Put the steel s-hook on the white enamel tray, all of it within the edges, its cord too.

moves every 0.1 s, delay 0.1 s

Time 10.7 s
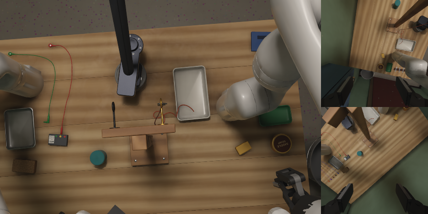C584 R470662205501600500576499435085e423614260 L556662218499600498473502596085e550606294

hold
L496500507499498502500
L489501517497495504500
L481502527494493507500
L475504535492490509500
L473506539491489510500
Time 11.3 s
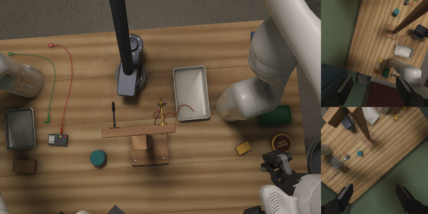C584 R470662205501600500576499435085e423614260 L549663229490599489462506592085e544611311

L472508539491489511500
L473509538492489511500e472535553
L473511537492489511500e469540550
L473513535491489512500
L474513534491489511494
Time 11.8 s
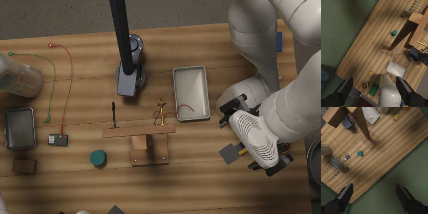C584 R470662205501600500576499435085e423614260 L533669250474591469441511580085e529632341

L475514533492488511500
L476515531492489511490e468556533
L477515528492489511500e476559532
L477516527492489511496e492564534
L479516525492489511500e502567534
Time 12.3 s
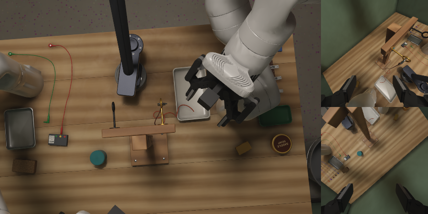C584 R470662205501600500576499435085e423614260 L520678267466578448422508563071e515665361

L481515523492489511496e500569527
L482514521492489511500e487567514
L483514519492489511496
L484513516492489510500e478563498
L486512514492489510496e488561497
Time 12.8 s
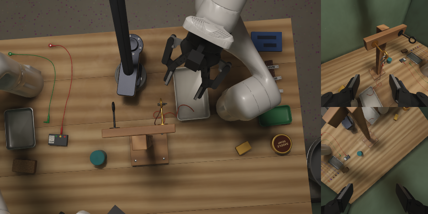C584 R470662205501600500576499435085e423614260 L510686278466560428410499543062e508703368

L488510511492489511500e495558496
L490509508492489511496e497555494
L492507505492490510500e499550492
L494505503492490509496e500544491
L496503501493491508500e500535491
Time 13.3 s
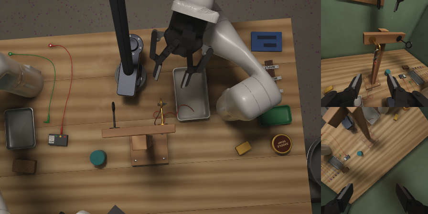C584 R470662205501600500576499435085e423614260 L505690282471543414404487526051e506728365

L498501500494493507500e500525493
L500500499497496504500e501514496
hold
L500500500500500500500
hold
L500500500500500500492
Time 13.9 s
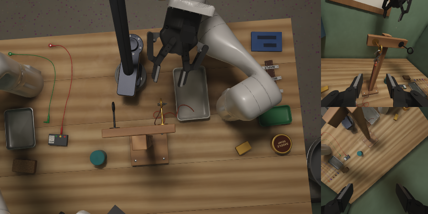C584 R470662205501600500576499435085e423614260 L504691282476534409404480518050e506739362

L498500494e502500501
L495500484e505501503
L493501479e502500501
L493501479500500500492
L495500482
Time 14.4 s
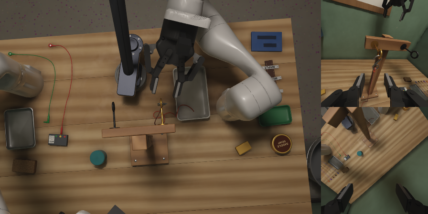C584 R470662205501600500576499435085e423614260 L502691275476535409404481518038e507739362

L496500485499500501493
L497500490
L499500494
hold
hold
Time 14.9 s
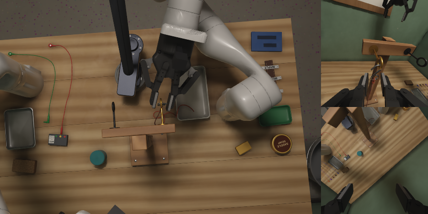C584 R470662205501600500576499435085e423614260 L500691269476534409404480518027e503738360

L499500500500500500473
hold
hold
hold
hold
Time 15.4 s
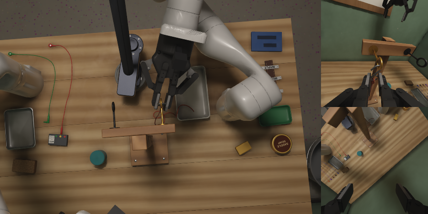C584 R470662205501600500576499435085e423614260 L500691269476534409404480518015e503738360

hold
hold
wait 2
L501498500500500493500
L502496500501500486500
L502495500501500484500
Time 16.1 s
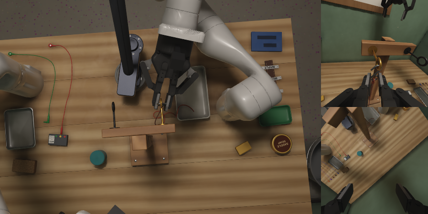C584 R470662205501600500576499435085e423614260 L500690269479536409402487518015e503737361

L501496500501500484500
L500496500500500484500
L499496500500500486500
L499497500500500490500
L498498500500500493500
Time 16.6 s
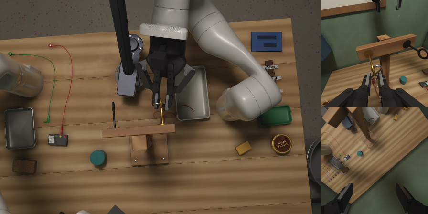C584 R470662205501600500576499435085e423614260 L500688269491542409403517517015e504730363

L496499500500501496500
L495499501
L495498509
L496495516500501500500e502498502
L499486518502506499500
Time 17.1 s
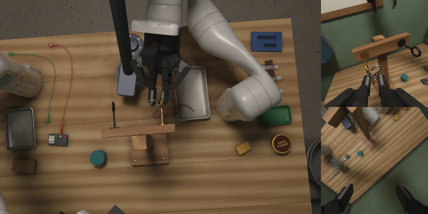C584 R470662205501600500576499435085e423614260 L498687271492542409404521518015e504730363

L503478516504511497500
L507476512504514497500
L509477507504516497500
L511478504504517496500
L512479503504517496500
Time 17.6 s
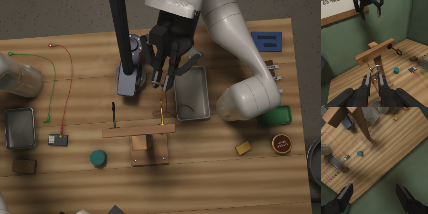C584 R470662205501600500576499435085e423614260 L502674278471550418414524545015e522707374

L513479503504516496500e540455508
L513480502504516496500e541454503
L514480502504517496500e545454500
L514479503504517496500
L514478503504516496500
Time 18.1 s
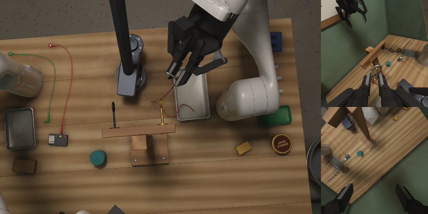C584 R470662205501600500576499435085e423614260 L509662280451559436436526572015e547681375

L515478503504516496500
L514476504505516496500
L513472506505516496500
L513466507505516496500e547454469
L513460508504516496500e552454461
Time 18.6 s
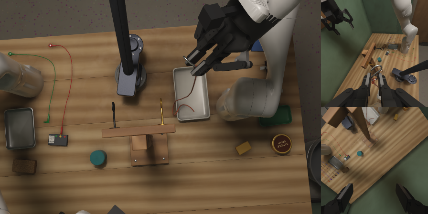C584 R470662205501600500576499435085e423614260 L517649282440567456460523589015e567661367

L510454508503513497500e550456455
L507450507503509498500e545459451
L504450505e535462450
L502451503500502500500e522466452
L501454503e505469461
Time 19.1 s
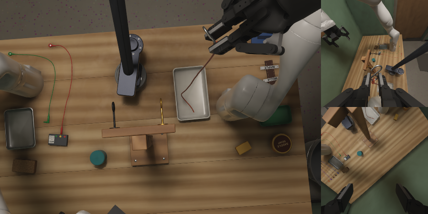C584 R470662205501600500576499435085e423614260 L521620286436571470478520595015e594634337

L500460502e495472466
L500469501e498478468
L499479501e508483466
L499489501e510490476
hold
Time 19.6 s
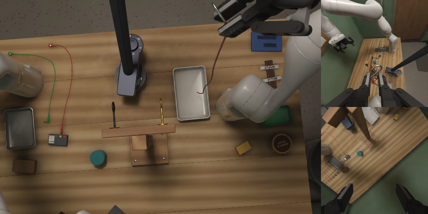C584 R470662205501600500576499435085e423615260 L521605286436571470478520596015e594624321

L500499501
hold
hold
hold
hold
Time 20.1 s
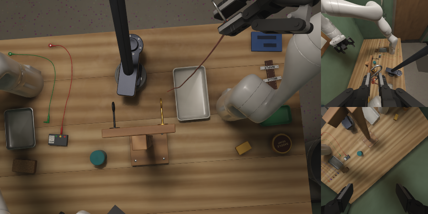C584 R470662205501600500576499435085e423614260 L521605286436571470478521595015e596623319

hold
hold
hold
hold
hold
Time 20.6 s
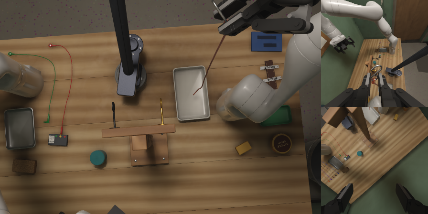C584 R470662205501600500576499435085e423614260 L521605286436571470478521595015e596623319

hold
hold
hold
hold
hold
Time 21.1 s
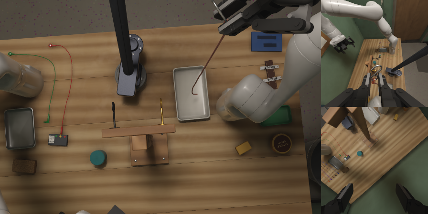C584 R470662205501600500576499435085e423614260 L521605287436571470478521595015e596623319

hold
hold
hold
hold
hold
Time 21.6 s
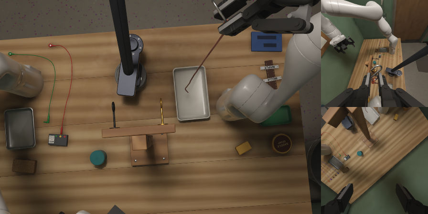C584 R470662205501600500576499435085e423614260 L521605286436571470478521595015e596623319

hold
hold
hold
hold
hold
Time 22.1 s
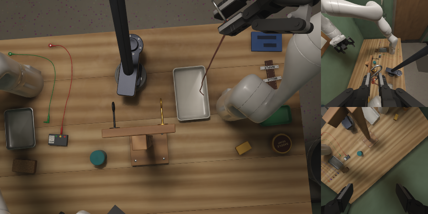C584 R470662205501600500576499435085e423614260 L521605286436571470478521595015e596623319

hold
hold
hold
hold
hold
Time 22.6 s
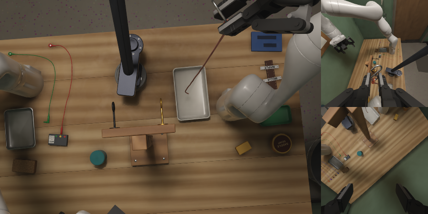C584 R470662205501600500576499435085e423614260 L521605286436571470478521595015e596623319

hold
hold
hold
hold
hold
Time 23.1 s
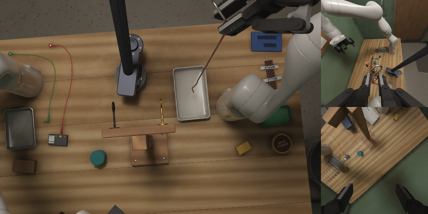C584 R470662205501600500576499435085e423614260 L521605286436571470478521595015e596623319

hold
hold
hold
hold
hold
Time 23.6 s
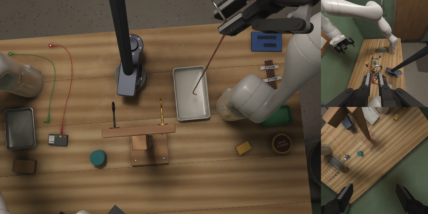C584 R470662205501600500576499435085e423614260 L521605286436571470478521595015e596623319

hold
hold
hold
hold
hold
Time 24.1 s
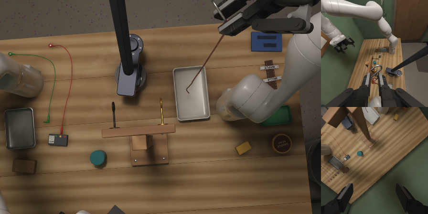C584 R470662205501600500576499435085e423614260 L521605286436571470478521595015e596623319

hold
hold
hold
hold
hold
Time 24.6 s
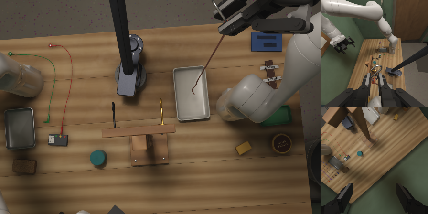C584 R470662205501600500576499435085e423614260 L521605286436571470478521595015e596623319

hold
L500502500
L500511500501498499500
L500522500502496498500
L500532499502494498500
L500539499502493497500
L500544500502492496500
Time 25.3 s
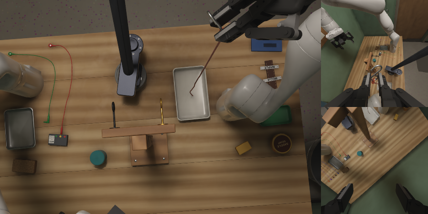C584 R470662205501600500576499435085e423614260 L521614286440573469473519595015e598627325

L499546500502491496500
L500546500502492497500
L500547499502492497500
L500547500502492497500
L500546500502492496500
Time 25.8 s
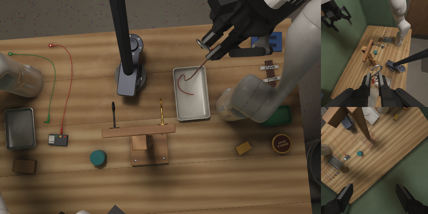C584 R470662205501600500576499435085e423614260 L521642286451579463459517590015e600643342

L500546500502492496500
L500547500502493497500
L500546500502493497500
L500546499502493497500
L500546499502493497500e491522520
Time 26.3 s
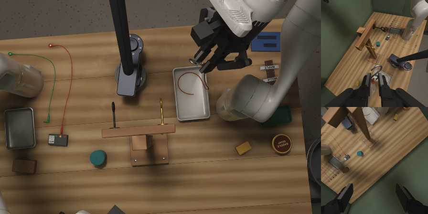C584 R470662205501600500576499435085e423614260 L520668285462583460447516583015e598655353

L500546500502493497500
L500546500502493497500
L500546500502493498500
L500546500502494498500
L500546500502494497500
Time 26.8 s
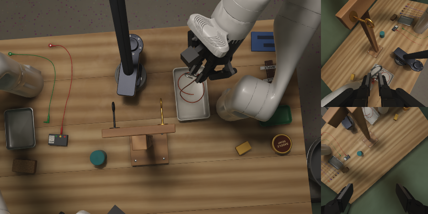C584 R470662205501600500576499435085e423614260 L520692285472586459438517577015e593665361

L500546500502494497500
L500546500502494498500e486523514
L500546500502494498500e484524514
L500546500502495498500e484523513
L500546500502495498500e484524512
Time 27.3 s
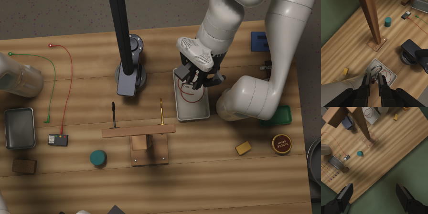C584 R470662205501600500576499435085e423614260 L520721284483589459430518569015e583680371

L500545500502495499500e483525511
L500545501503495499500
L501545503502495498500
L504542510502496498500
L506538516502496499500
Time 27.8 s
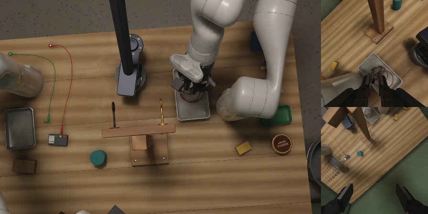C584 R470662205501600500576499435085e423614260 L521746285492591460423520561015e575698377

L506533517502497500500
L506529517503498499500e508537498
L504525514503498499500
L503522511502498499500
L502520508502498499500
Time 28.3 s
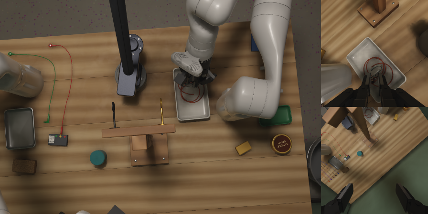C584 R470662205501600500576499435085e423614260 L524763293496592461420520557015e579720376

L501518504
L501515502502499499500
L500513501
L500510500501499500500
L500508500
